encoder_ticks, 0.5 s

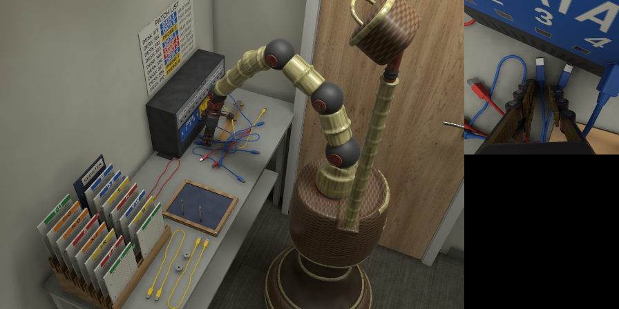R joints 24 25 27 89 14 29 -50, 626 -228 825, 20 4 -98, 24 -97 1, 24. Torso joints 166. Camera 166 1292 2308, 15 -69 -71, -98 -22 0
2320,2338,2361,3062,2209,2374,1485,24,166

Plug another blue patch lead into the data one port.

2312,2358,2355,3036,2213,2387,1472,24,166
